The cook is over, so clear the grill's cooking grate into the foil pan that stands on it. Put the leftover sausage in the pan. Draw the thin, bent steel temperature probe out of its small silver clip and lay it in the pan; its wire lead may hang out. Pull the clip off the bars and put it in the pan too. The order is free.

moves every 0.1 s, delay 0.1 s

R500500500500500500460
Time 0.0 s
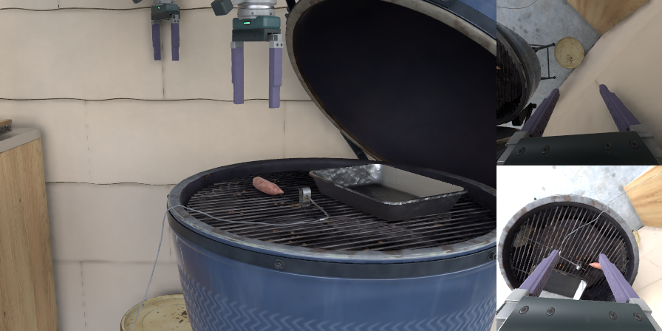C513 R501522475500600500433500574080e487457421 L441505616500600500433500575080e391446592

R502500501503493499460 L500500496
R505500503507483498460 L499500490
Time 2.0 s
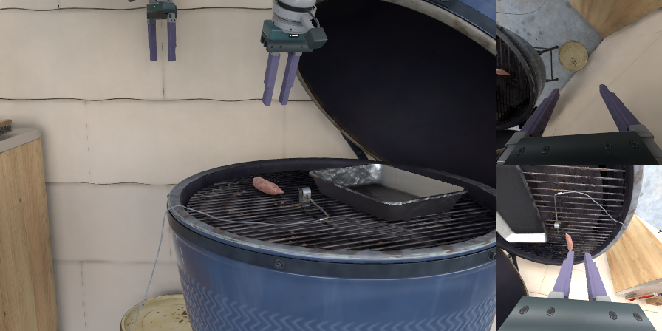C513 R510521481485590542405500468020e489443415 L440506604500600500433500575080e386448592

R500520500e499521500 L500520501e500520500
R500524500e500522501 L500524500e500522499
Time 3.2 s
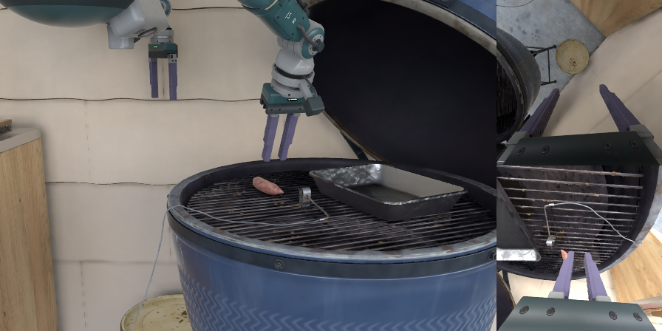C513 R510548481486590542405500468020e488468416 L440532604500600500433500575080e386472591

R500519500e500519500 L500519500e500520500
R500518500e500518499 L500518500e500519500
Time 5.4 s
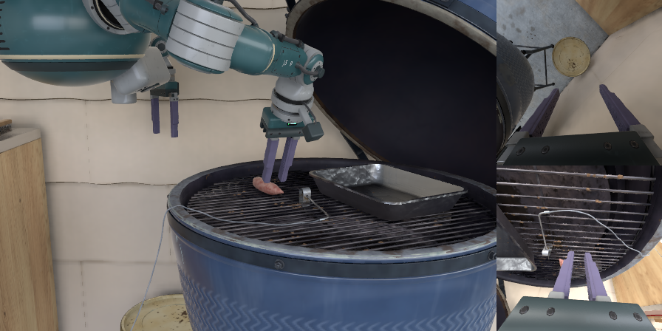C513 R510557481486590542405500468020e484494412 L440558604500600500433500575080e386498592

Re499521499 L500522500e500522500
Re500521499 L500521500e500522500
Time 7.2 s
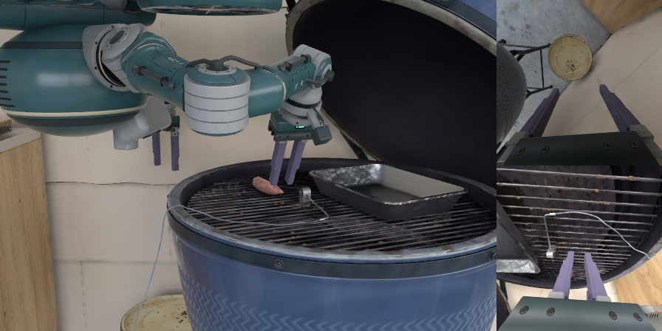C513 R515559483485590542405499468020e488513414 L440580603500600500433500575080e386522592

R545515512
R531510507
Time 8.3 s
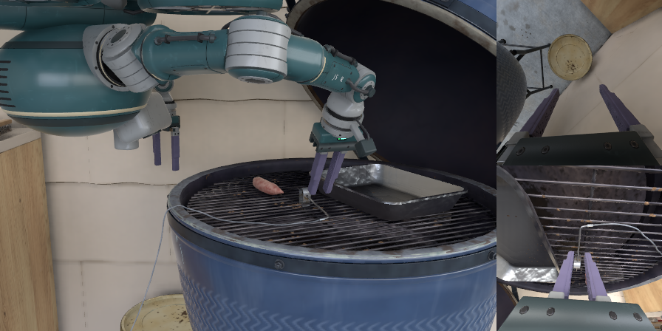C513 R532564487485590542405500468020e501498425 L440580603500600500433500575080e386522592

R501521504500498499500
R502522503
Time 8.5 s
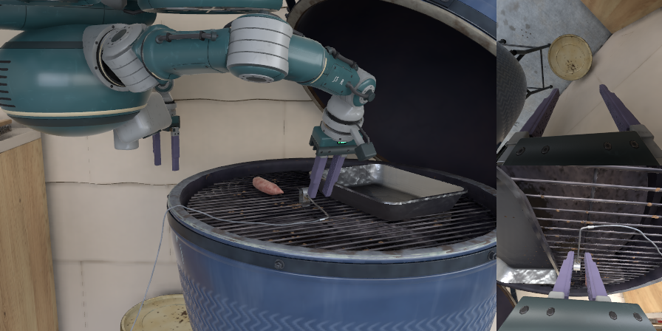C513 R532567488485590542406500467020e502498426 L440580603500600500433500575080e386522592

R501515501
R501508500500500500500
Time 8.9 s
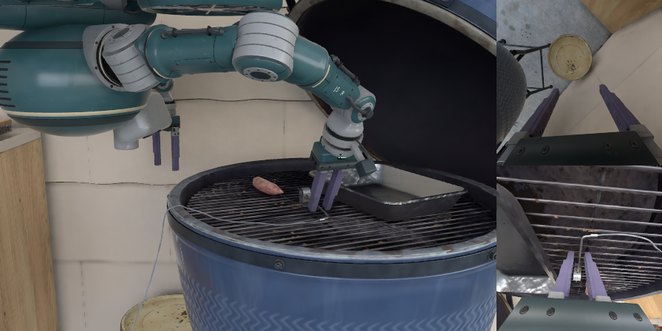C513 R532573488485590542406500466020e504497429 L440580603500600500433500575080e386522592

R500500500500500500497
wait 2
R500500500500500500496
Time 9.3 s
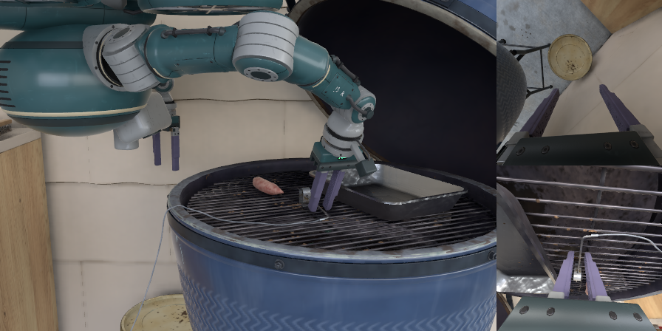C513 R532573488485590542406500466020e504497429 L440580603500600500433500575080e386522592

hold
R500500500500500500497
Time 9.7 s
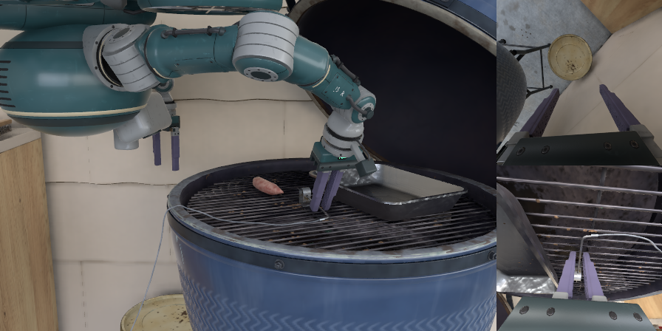C513 R532573488485590542406500466013e504497429 L440580603500600500433500575080e386522592

hold
R500500500500500500497
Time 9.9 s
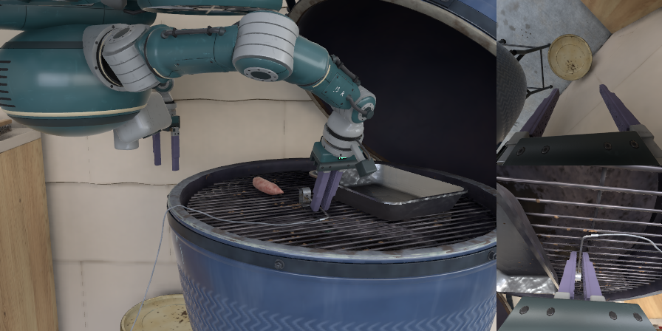C513 R532573488485590542406500466010e504497429 L440580603500600500433500575080e386522592

hold
R500500500500500500497
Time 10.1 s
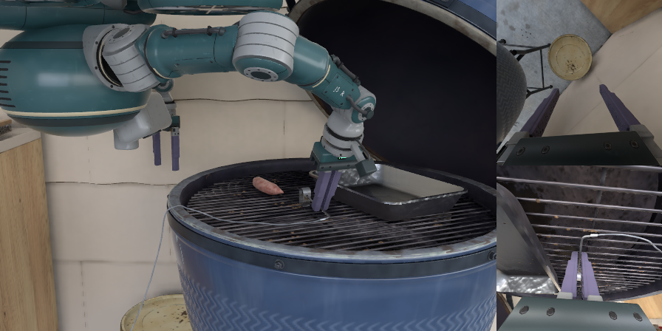C513 R532573488485590542406500466005e504497429 L440580603500600500433500575080e386522592

hold
R500499500498500500500
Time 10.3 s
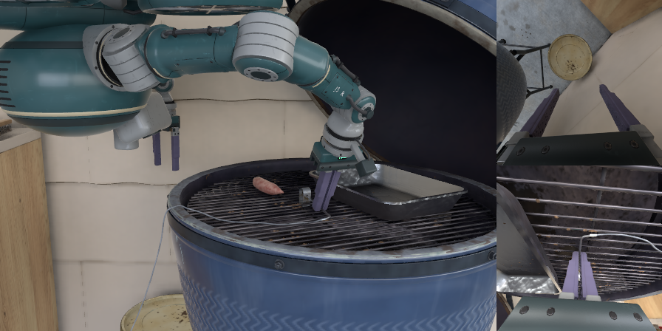C513 R532573488485590542406500466002e504497429 L440580603500600500433500575080e386522592

R500498500497500499500
R500498500497500499500e501494503
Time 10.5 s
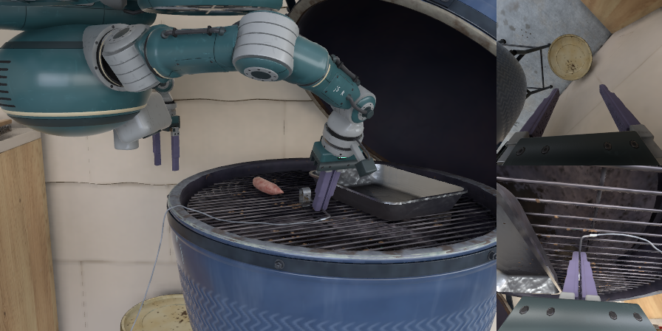C513 R532573488485590541406500466002e504497429 L440580603500600500433500575080e386522592

R500498500497500499500e501494503
Re500497501
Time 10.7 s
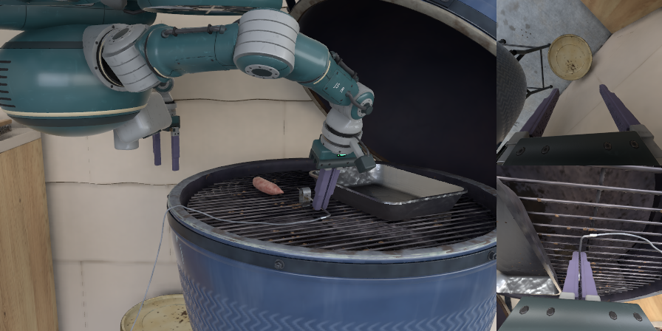C513 R532572488486591539406500466002e504496430 L440580603500600500433500575080e386522592

hold
hold
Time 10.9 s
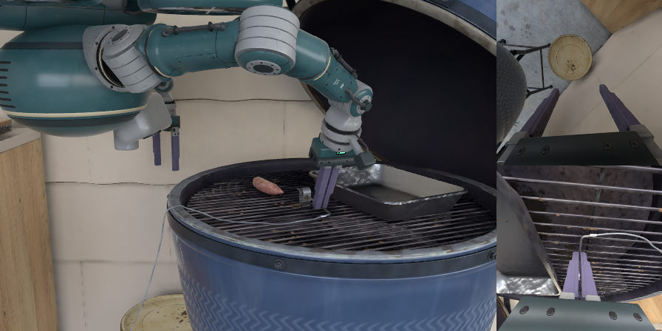C513 R532572488486592537406500466002e504495430 L440580603500600500433500575080e386522592

R501501497
R503501493
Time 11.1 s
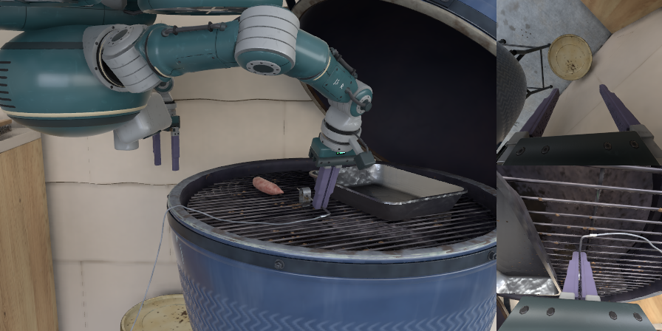C513 R532572488486592537406500466002e504495430 L440580603500600500433500575080e386522592

R504501488499500499500
R506501484
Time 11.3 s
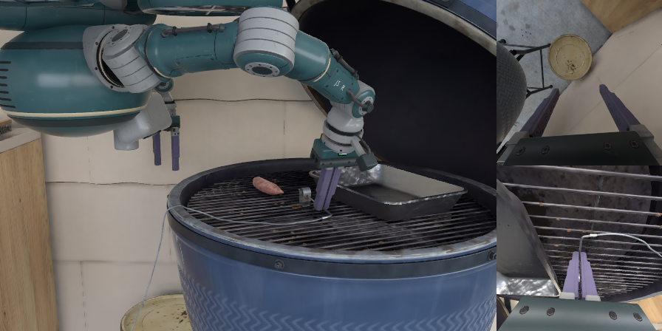C513 R533572486486592537406500466002e504496429 L440580604500600500433500575080e386522592

R507501480498500500500
R508499478498501500500
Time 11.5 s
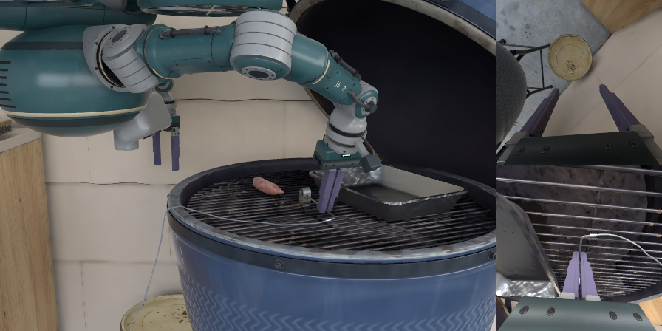C513 R534573482487592536406500466002e503497428 L440580604500600500433500575080e386522592

R508493479
R507485481499500499509
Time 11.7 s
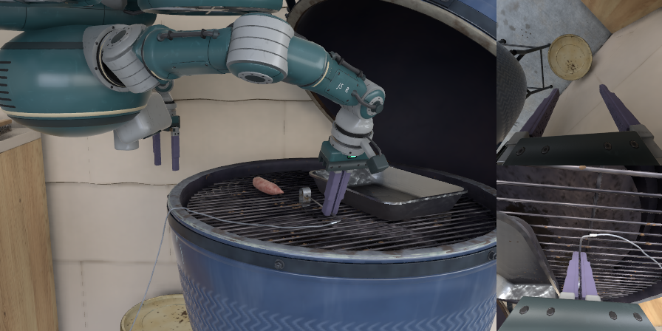C513 R536572478487593535406500466002e502498426 L440580604500600500433500575080e386522592

R505474487
R502468493499500500490
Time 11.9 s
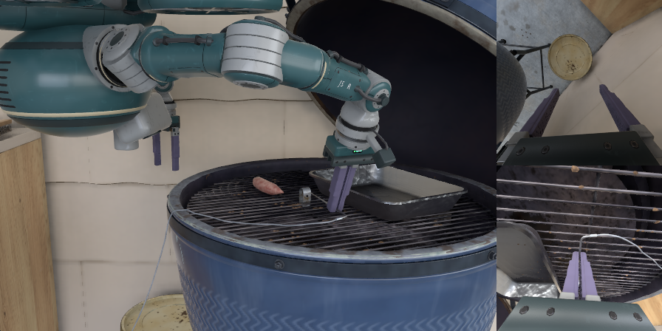C513 R537569475488593535406500466002e500500423 L440580603500600500433500575080e386522592

R501478497
R500492499499499500509
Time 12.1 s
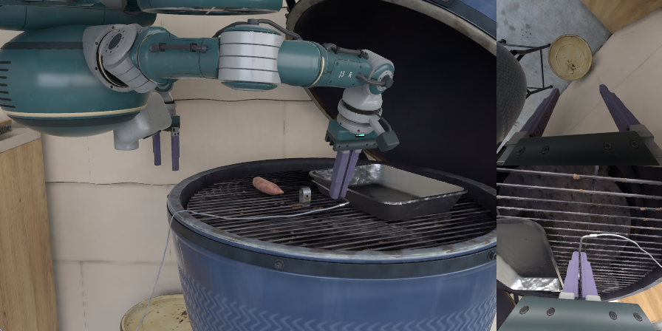C513 R538561473488593535406501466003e499501422 L440580603500600500433500575080e386522592

hold
R499500501500500500500
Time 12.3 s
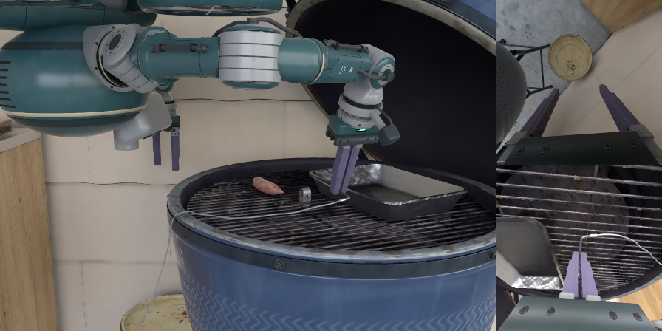C513 R538560473488593534406500466003e499501422 L440580603500600500433500575080e386522592

hold
R500500500500500500490
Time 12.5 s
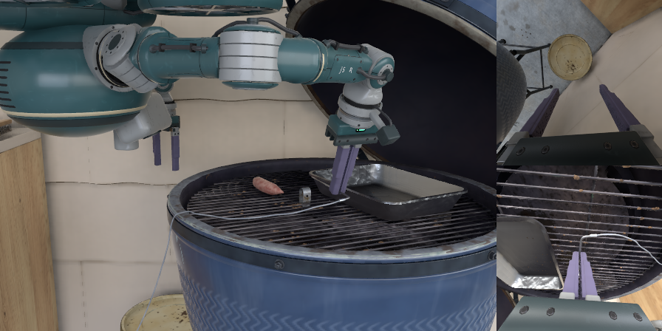C513 R538560473488593534406500466002e499501422 L440580603500600500433500575080e386522592

R500500500500500500509
hold
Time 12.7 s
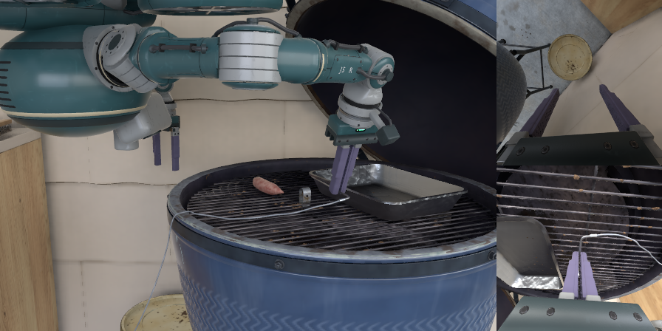C513 R538560473488593534406500466003e499501422 L440580603500600500433500575080e386522592

hold
R500500500500500500490
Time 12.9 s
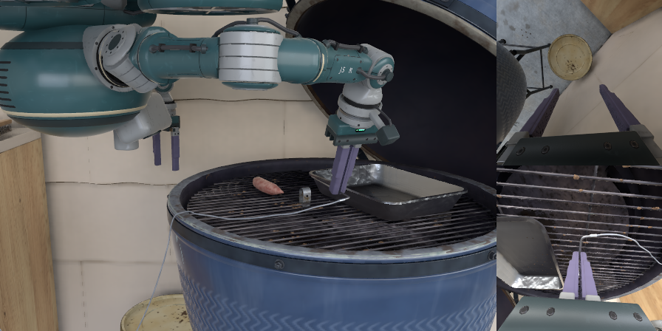C513 R538560473488593534406500466002e499501422 L440580603500600500433500575080e386522592

R500500500500500500509
hold
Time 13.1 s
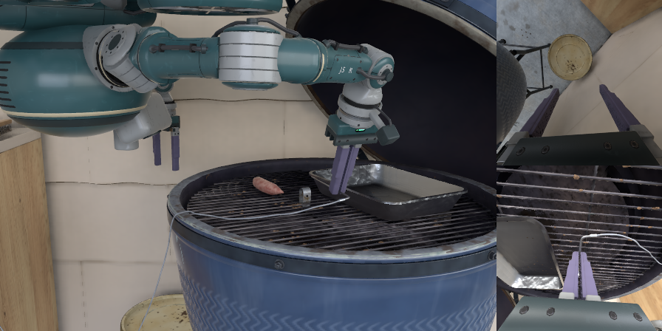C513 R538560473488593534406500466003e499501422 L440580603500600500433500575080e386522592

hold
hold
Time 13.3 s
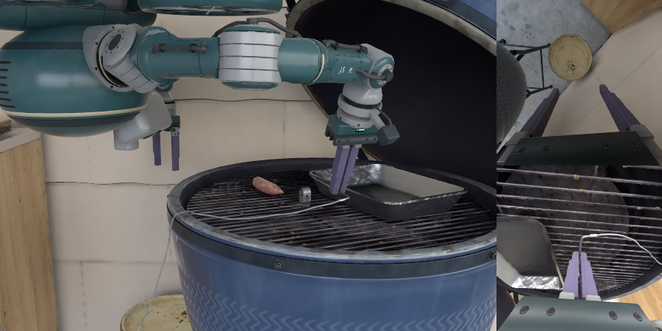C513 R538560473488593534406500466002e499501422 L440580603500600500433500575080e386522592

R500500500500500500490
R500500500500500500509
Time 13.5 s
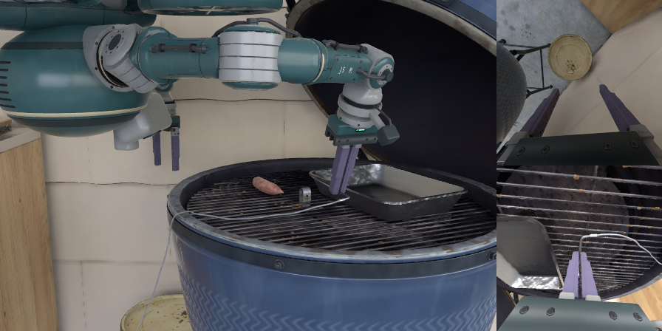C513 R538560473488593534406500466003e499501422 L440580603500600500433500575080e386522592

hold
R501500500
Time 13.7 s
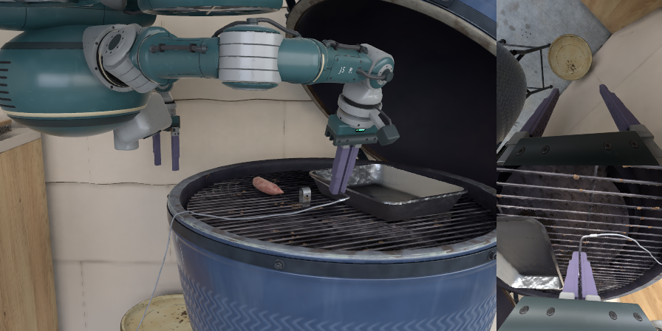C513 R538560473488593534406500466002e499501422 L440580603500600500433500575080e386522592

R501500499500501500490
R502500498
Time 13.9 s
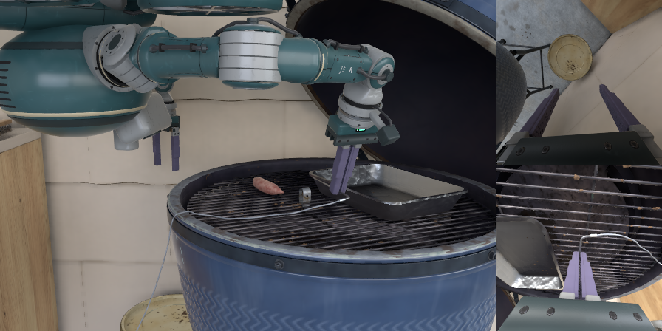C513 R538560473488593534406500466002e499500422 L440580603500600500433500575080e386522592

R502499498501501500509
R503499497501501499500
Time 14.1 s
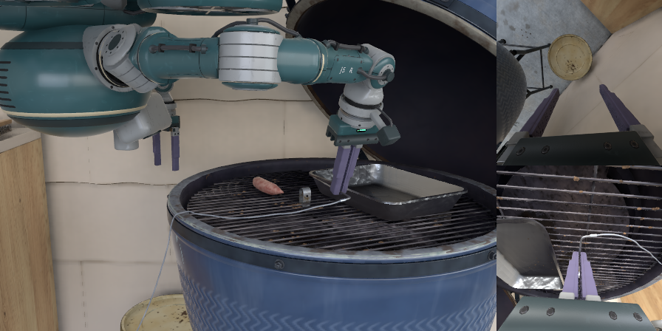C513 R538560472488593534406500467002e499501422 L440580603500600500433500575080e386522592

R503499497500502499490
R503499498500502499500
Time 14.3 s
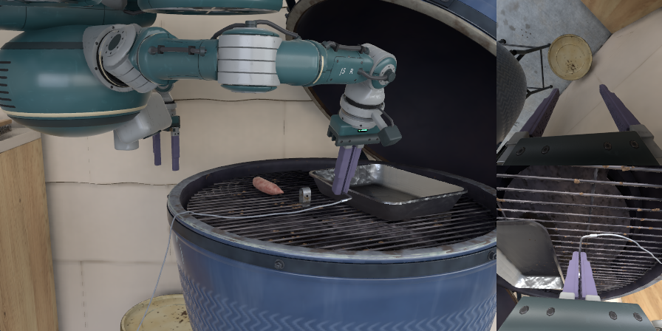C513 R539560472489593535405501468002e498501421 L440580603500600500433500575080e386522592

R503499499
R503500500501501499509e500502500
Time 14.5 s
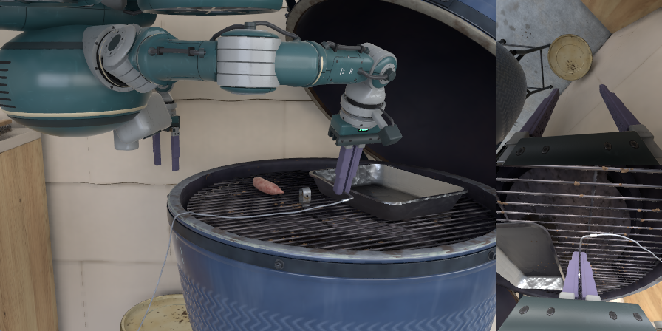C513 R539560471490593535405501469003e498502421 L440580603500600500433500575080e386522592

R503500501501502499500e500501500
R503500502501502499490e501499501
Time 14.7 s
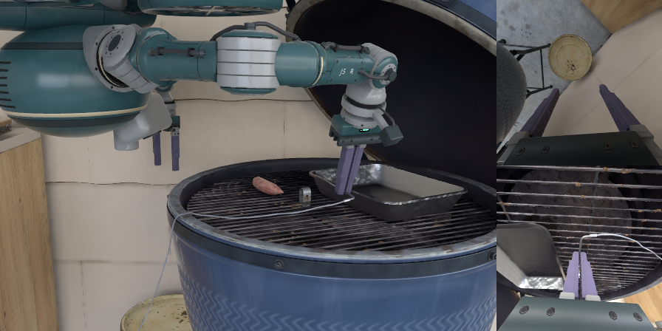C513 R540560471491593536405502470002e498502421 L440580603500600500433500575080e386522592

R503499504e502495503
R503499505501500500500
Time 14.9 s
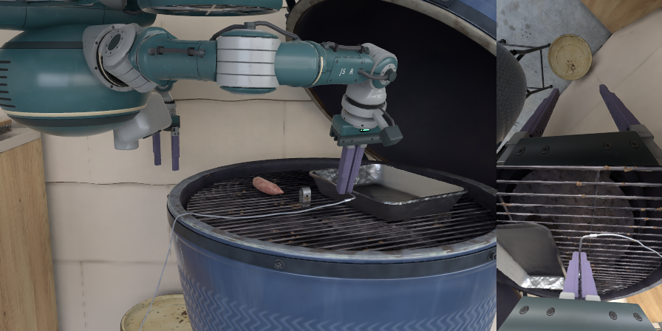C513 R541560472492593536404503471002e498502421 L440580604500600500433500575080e386522592

R504499506501499499509
R504499507501499499490
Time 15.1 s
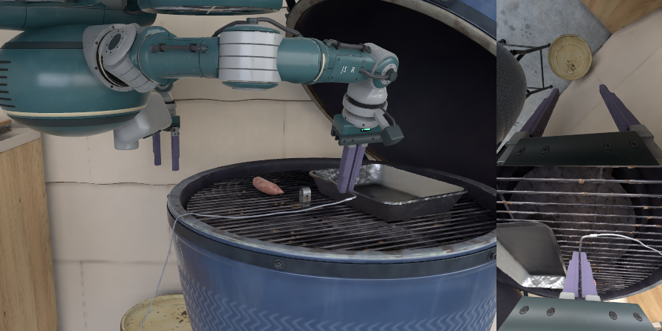C513 R541560473492592537404503471002e499501422 L440580603500600500433500575080e386522592

R503498508501499499500
R503497509501499498509e505475510
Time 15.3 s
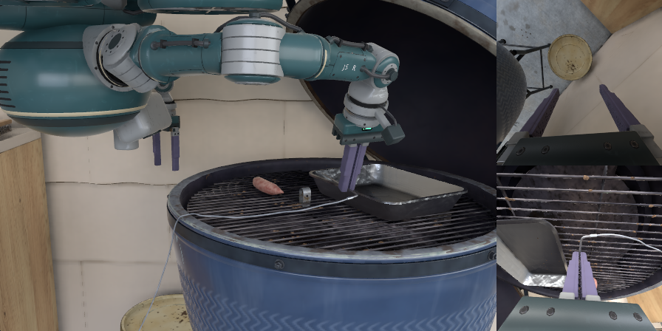C513 R542559475492592538405504470003e499499423 L440580603500600500433500575080e386522592

R500500500500500500500e501497500
R501499494500502500490e498510495
